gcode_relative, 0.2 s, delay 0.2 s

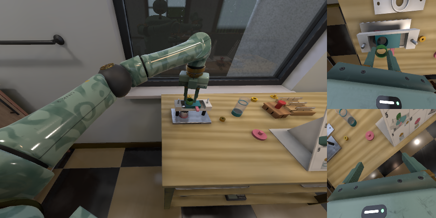R 470 -326 216, 49 -3 -87, -9 -100 -1, 110. L 634 67 136, 0 -3 -100, 10 -100 3, 32. Base. Camera 209 31 437, 69 28 -67, 37 -93 0

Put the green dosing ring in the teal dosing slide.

T2 G91 G1 X0.0 Y0.4 Z-0.4 A0.0 B0.0 C0.0 S0.1
